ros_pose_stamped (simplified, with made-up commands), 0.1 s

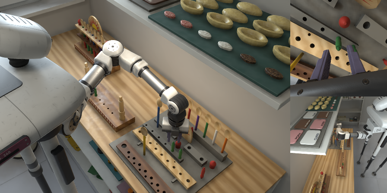R 583 -286 116, 0 0 -100, 54 -84 0, 33. Base. Camera -81 -675 1101, 55 47 -69, 65 -76 0
pose: {position: {x: 0.5835, y: -0.2863, z: 0.1157}, orientation: {x: 0.959, y: 0.284, z: 0.000, w: 0.002}}
gripper: {position: 0.0331}
base: {forward: 0.0000, left: 0.0000, turn_left: 0.000}

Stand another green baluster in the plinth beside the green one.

pose: {position: {x: 0.5835, y: -0.2863, z: 0.0866}, orientation: {x: 0.959, y: 0.284, z: 0.000, w: 0.003}}
base: {forward: -0.0002, left: 0.0000, turn_left: 0.000}
